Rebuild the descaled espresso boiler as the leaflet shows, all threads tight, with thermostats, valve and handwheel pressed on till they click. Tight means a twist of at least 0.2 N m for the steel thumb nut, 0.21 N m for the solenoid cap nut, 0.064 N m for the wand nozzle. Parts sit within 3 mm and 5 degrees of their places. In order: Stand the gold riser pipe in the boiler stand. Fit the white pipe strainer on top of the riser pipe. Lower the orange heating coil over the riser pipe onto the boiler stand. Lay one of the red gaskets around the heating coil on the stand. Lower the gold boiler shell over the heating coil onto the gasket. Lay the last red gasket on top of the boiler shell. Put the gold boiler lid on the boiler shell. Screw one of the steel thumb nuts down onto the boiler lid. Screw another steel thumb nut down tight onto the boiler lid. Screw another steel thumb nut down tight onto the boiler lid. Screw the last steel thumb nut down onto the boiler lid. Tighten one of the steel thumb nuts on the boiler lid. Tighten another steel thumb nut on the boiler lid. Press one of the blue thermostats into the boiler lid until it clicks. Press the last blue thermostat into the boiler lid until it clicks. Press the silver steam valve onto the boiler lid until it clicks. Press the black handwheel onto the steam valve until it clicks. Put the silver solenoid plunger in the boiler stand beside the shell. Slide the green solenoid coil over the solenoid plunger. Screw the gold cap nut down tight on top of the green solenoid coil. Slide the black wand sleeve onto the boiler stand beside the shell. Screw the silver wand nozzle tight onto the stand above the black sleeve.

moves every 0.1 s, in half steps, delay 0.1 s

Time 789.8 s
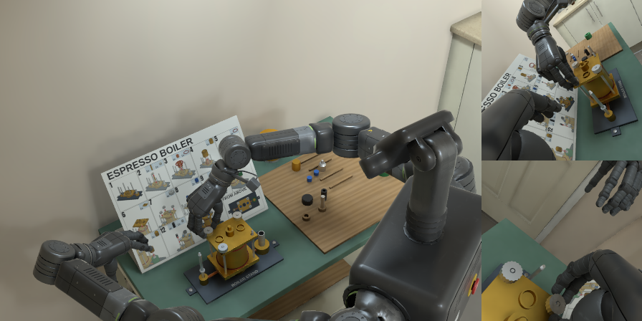C541 R465781503498600498424497435021t513529624i523566625m506563625r490543556l478542551e559738539 L423767464519596521439528426096t515512623i521394624m504394625r487393622l472396602e460733397

Rr500499504l500499503
Rt501499501i500501500m500502501r500497504l501498506
Ri500499500r500497504l501499503
Rr500498504l500500503
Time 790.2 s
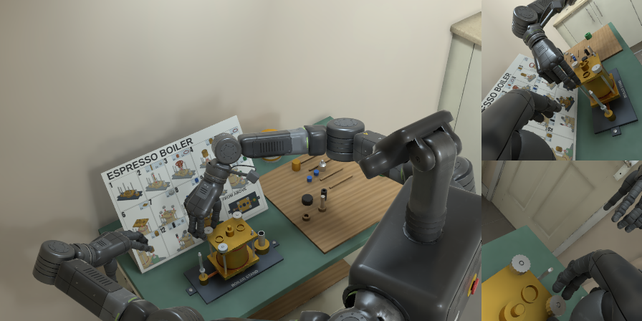C541 R465781503498600497436496423029t514525624i524569626m506568625r490540561l478540556e555738536 L422767464519596521439528426096t515512623i521394624m504394625r487393622l472396602e460733397

Rt501500500r500500502l500500502
Rt501503500i500497500m500498500r500501503l501499503
R502498501t501506500i500495500m500495500l501499502
Ri500495500m500495500
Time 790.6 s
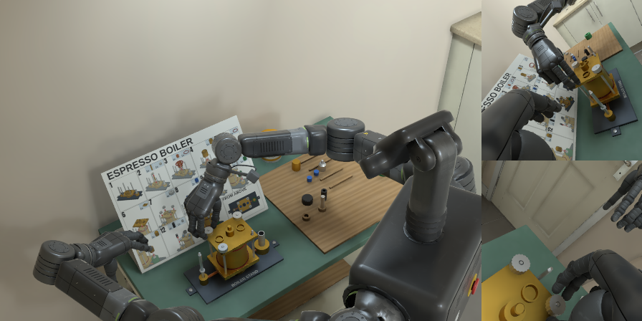C541 R465781503498600497436496423026t515527625i523567626m506567625r490540565l479539559e555738536 L422767464519596521439528426096t515512623i521394624m504394625r487393622l472396602e460733397

R502498501500502500500t500505500i500494500m500495500
R502498501500504500500t500506498i500496499m500497499
R503498499500508500500t502524491i498487496m500490495r500500498l500500498
R504498500500514500500t505538482i497480492m499483491r500500497
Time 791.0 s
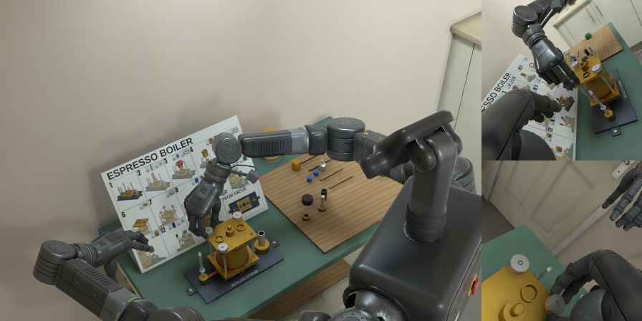C541 R465781503498600497434496425018t515530625i524564626m506562625r490540566l479539560e556738536 L422767464519596521439528426096t515512623i521394624m504394625r487393622l472396602e460733397

R504498500500536500500t505538480i496479491l501500497e521490516
R503498499503558499500t505536482i496479491m500484492r500500497
R501496498502548501500t505528488i497483494m501488495r500500497l501501497
R500496500t508526489
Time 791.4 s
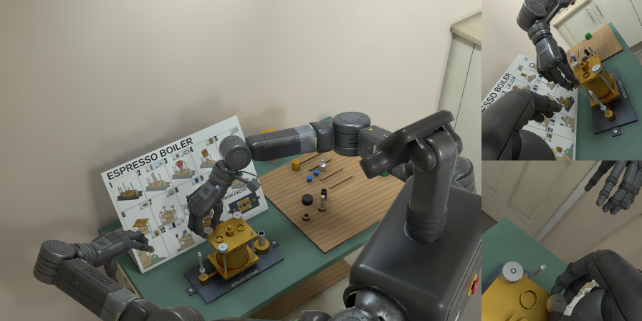C541 R465782503498600499416497446014t511533623i524563625m506561624r490540562l479539556e560737539 L423767464519596521439528426096t515512623i521394624m504394625r487393622l472396602e460733397

Rt509523492i497486496m499489496r500500497l500500498
Rt509521493i497488496m499490496l500500498
R502496501500502500500r500501497l500500498
Rt509522492l500501498
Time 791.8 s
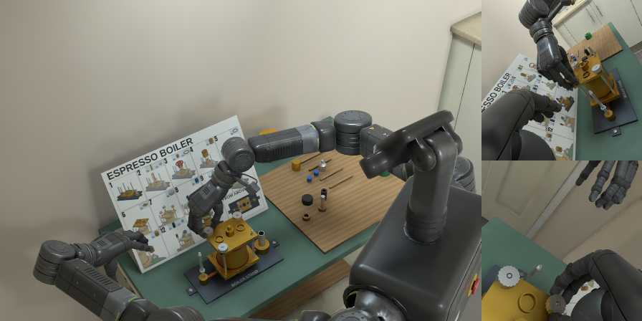C541 R465781503497600498414497449015t512532624i525562626m506561625r490540559l479540553e561736540 L423767464519596521439528426096t515512623i521394624m504394625r487393622l472396602e460733397

Rt509523492
R503498499500500500500
R503498499500508500500t510522492r500501499l500501499
R503498499500522500500
R503496499500528500500
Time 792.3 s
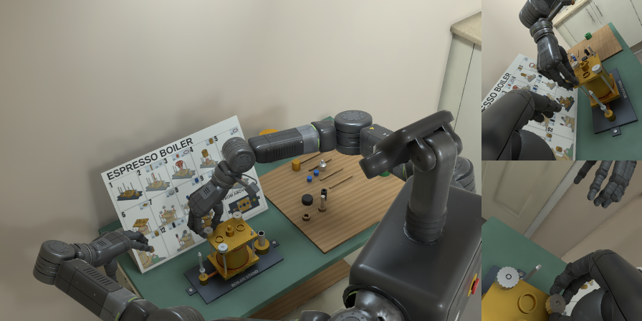C541 R465781503497600498412497453015t512533624i525562626m506561625r490541557l478541552e561736540 L422767464519596521439528426096t515512623i521394624m504394625r487393622l472396602e460733397

R503496499500518500500t511522492i496487495r499502499
hold
Rt513522492
Rt513523491
Rt514524490m499489495
hold
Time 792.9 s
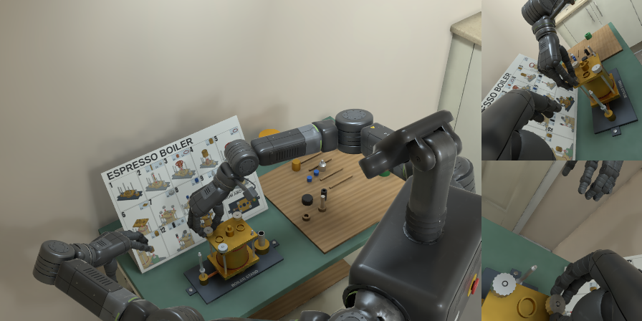C541 R465781503497600499408497462014t512533624i524562625m506561625r490543556l478542551e562736541 L422767464519596521439528426096t515512623i521394624m504394625r487393622l472396602e460733397

Rt514525490i497486495
R503494499t514525490i497485495
R504494498t514526489i497484494m500488495
Rm500489495
Rt514525490
hold
R504494498500504500500
R504494498500516500500
R505494496500530500500t515524490m499490495
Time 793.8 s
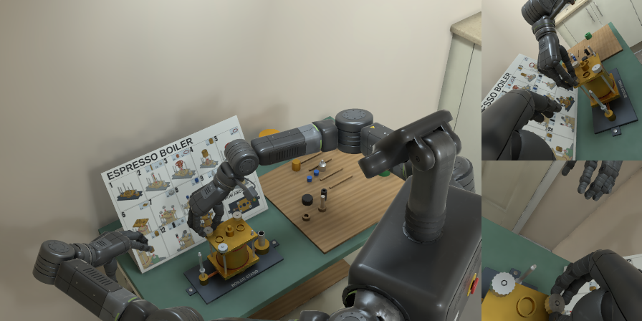C541 R465781503497600499407497463014t513533624i524563626m506561625r490543556l478542551e562736541 L422767464519596521439528426096t515512623i521394624m504394625r487393622l472396602e460733397

R505494496499526502500
Rt515523491m500493497
hold
hold
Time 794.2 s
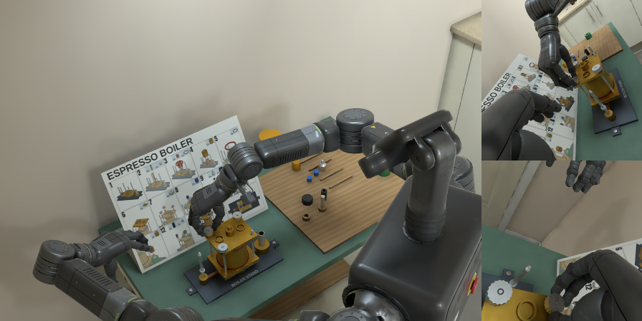C541 R465781503496600499403496476013t513533624i524564626m505559624r490543556l478542551e563736541 L422767464519596521439528426096t515512623i521394624m504394625r487393622l472396602e460733397

R503496495500518500500
R503496495500532500500
R503494495500526500500i497484494
Rt515522491
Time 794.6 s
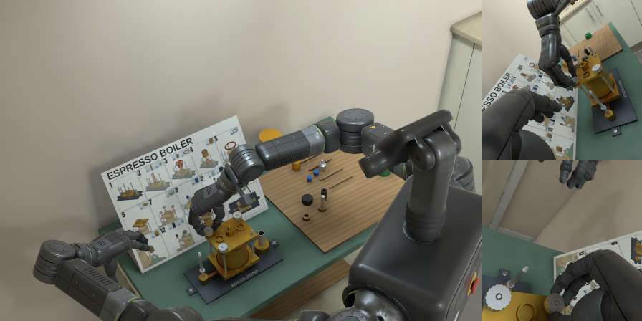C541 R465781504496600499401496486013t512534624i524564626m506559624r490543556l478542551e562736541 L422767464519596521439528426096t515512623i521394624m504394625r487393622l472396602e460733397

R503496495
Rt515521492m499494498
hold
R504496498500498500500t508511497i498492498m500497499
R503496499500494500500t501500500i500499500m501500500
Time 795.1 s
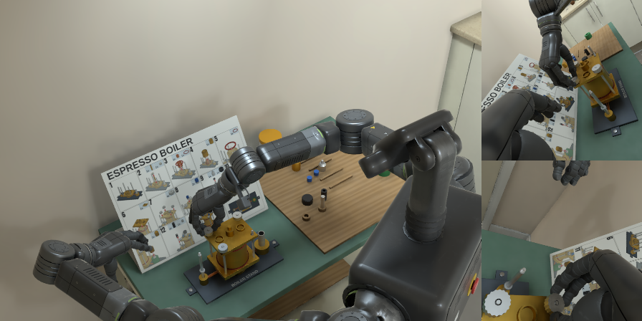C541 R465781503496600499401496490013t512534623i525564626m505559624r490543556l478542551e562736541 L422767464519596521439528426096t515512623i521394624m504394625r487393622l472396602e460733397

R502494501500492500500t500499500i500501500m501501500
Rt501498500i500501500m500502500
Rt501498500i499502500m500502500
R503498499t501497500i499502500m500503500
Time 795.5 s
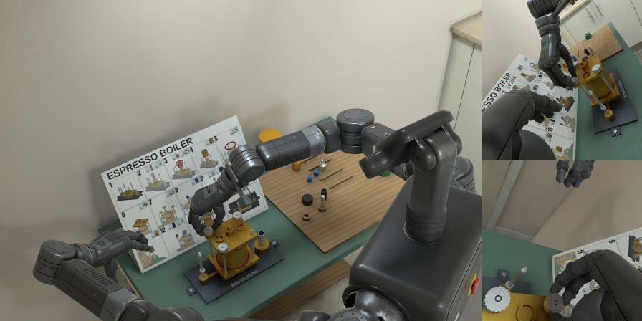C541 R465781504496600499401496486017t511532624i525566626m506560625r490543556l478542551e563736541 L422767464519596521439528426096t515512623i521394624m504394625r487393622l472396602e460733397

Rt502493500i499505499m500508500r500498504l500499501
Rt502494500r500499504l501498505
Rt502496501i500502500r500498507l500499504
Rt502499501i500499500r500500504l500499503
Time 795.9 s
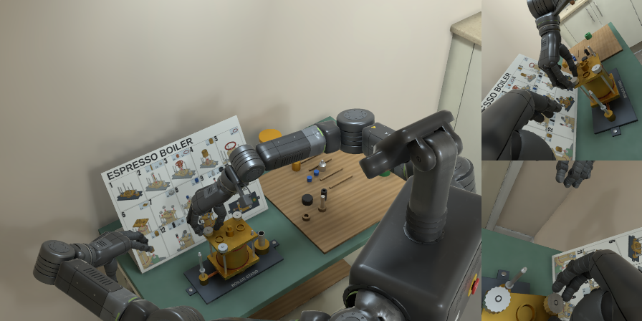C541 R465781504496600499401496486028t513526624i524570625m506567625r490542559l478540553e563736541 L423767464519596521439528426096t515512623i521394624m504394625r487393622l472396602e460733397

Rr500500503l500500502
Rt501500500m500500501r500500502
R503500499r500500502l501500502
Rr500500502
Rl501500502
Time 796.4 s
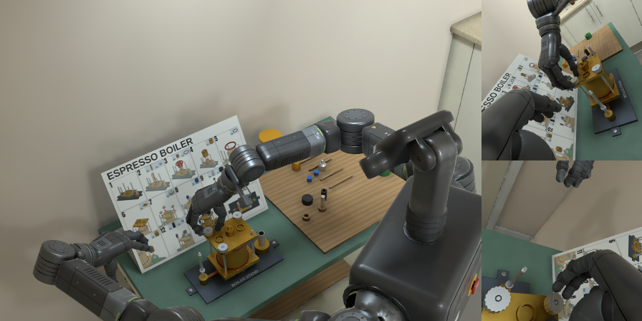C541 R465781504496600499401496486030t515525625i524569625m506569625r490541564l478540557e563736541 L423767464519596521439528426096t515512623i521394624m504394625r487393622l472396602e460733397

Rr500499501
Rr500499501
Rl500499501
R503486499t500498500i500501500m500502500
R503468499e494476503
R513454514500502500500e507470511
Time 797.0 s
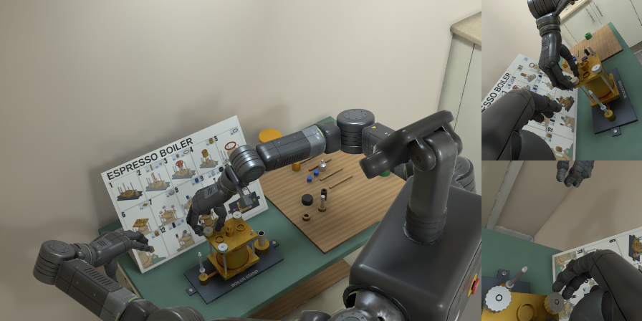C541 R465781504496600499401496486031t515524624i524569625m506569626r490540566l478539560e563736541 L422767464519596521439528426096t515512623i521394624m504394625r487393622l472396602e460733397

R533452535501506498500
R553472560501510498500
R567500577498512499500
R573522585498514499500
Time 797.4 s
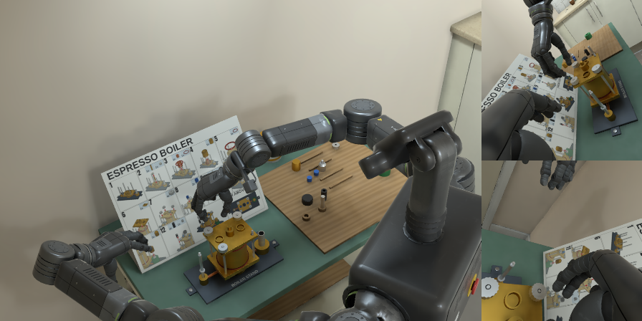C541 R471773510497600500401497490033t515523624i524570625m506571626r490540566l478539560e569731545 L422767464519596521439528426096t515512623i521394624m504394625r487393622l472396602e460733397

R577528587500514500500
R573526585500514500500e590498519
R573526585501516498500
R573526585499516497500
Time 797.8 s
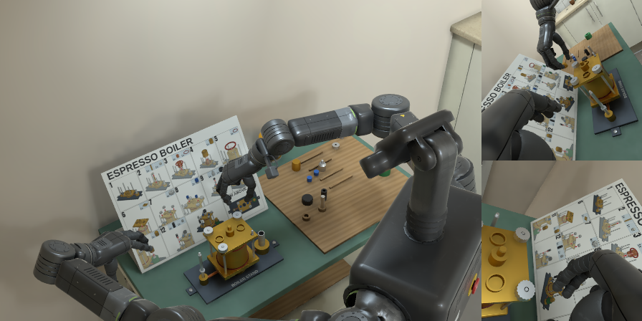C541 R486778528497600500400497500033t515523624i524570625m506571626r490540566l478539560e587732550 L423767464519596521439528426096t515512623i521394624m504394625r487393622l472396602e460733397

R574528584498514499500
R574526588500514500500
R573526585501514498500
R572526584501514498500
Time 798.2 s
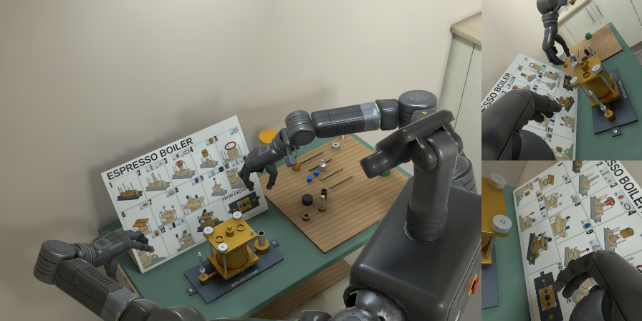C541 R501784546497600499401497511033t515523624i524570625m506571626r490540566l478539560e605731551 L423767464519596521439528426096t515512623i521394624m504394625r487393622l472396602e460733397

R573526583500514500500
R573526585500516500500
R573526585501516498500e546486492
R573526585501514498500e539484492
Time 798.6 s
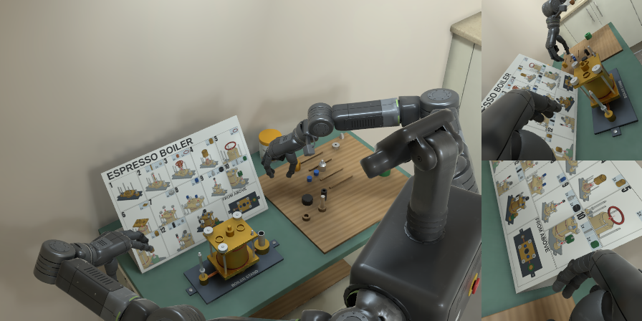C541 R516790564498600499402498521033t515523624i524570625m506571626r490540566l478539560e618730550 L423767464519596521439528426096t515512623i521394624m504394625r487393622l472396602e460733397

R573524583501514498500
R576526585499516497500
R573526583500514500500
R572526584500514500500
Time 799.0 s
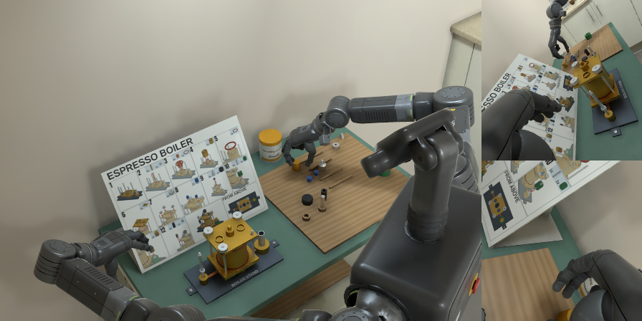C541 R531796582499600499405499531033t515523624i524570625m506571626r490540566l478539560e625727548 L423767464519596521439528426096t515512623i521394624m504394625r487393622l472396602e460733397

R573526585501514498500
R573524585501516498500
R572526584501516498500
R569524581500514500500
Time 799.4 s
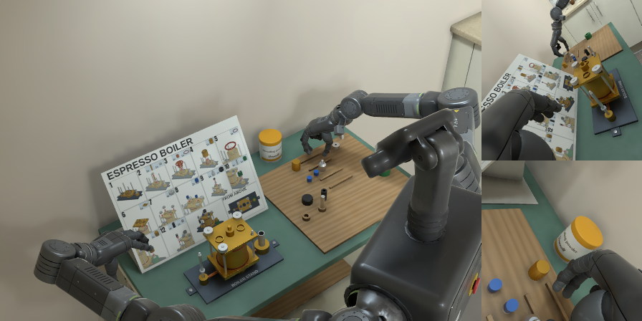C541 R547802600500600499409500541033t515523624i524570625m506571626r490540566l478539560e627728547 L423767464519596521439528426096t515512623i521394624m504394625r487393622l472396602e460733397

R567522577502512501500
R555518561503510499500
R540514543501508498500
R522506522
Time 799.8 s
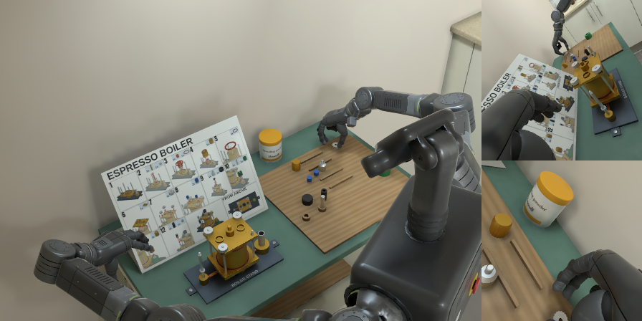C541 R560807616499600500413500549033t515523624i524570625m506571626r490540566l478539560e625732547 L423767464519596521439528426096t515512623i521394624m504394625r487393622l472396602e460733397

hold
R503496499
hold
hold
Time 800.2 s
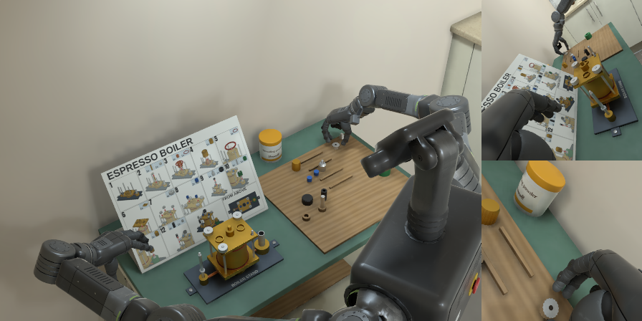C541 R563808620500600499414500551033t515523624i524570625m506571626r490540566l478539560e623734547 L423767464519596521439528426096t515512623i521394624m504394625r487393622l472396602e460733397

hold
hold
R498494496
hold
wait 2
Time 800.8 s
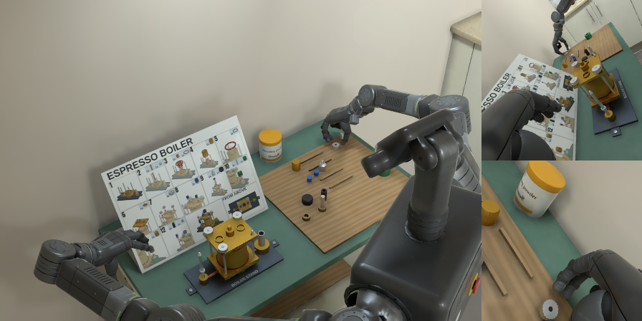C541 R562808619500600499414500551033t515523624i524570625m506571626r490540566l478539560e623733547 L423767464519596521439528426096t515512623i521394624m504394625r487393622l472396602e460733397

R502506497502502501500
R502516497e495502501
R502522497501502498500
R499518497
R499512497
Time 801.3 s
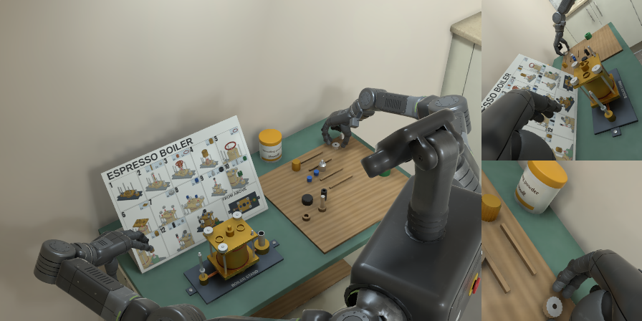C541 R563811619500600500414500552033t515523624i524570625m506571626r490540566l478539560e622734548 L423767464519596521439528426096t515512623i521394624m504394625r487393622l472396602e460733397

hold
hold
hold
Rt500506500i500495500m500494500
hold
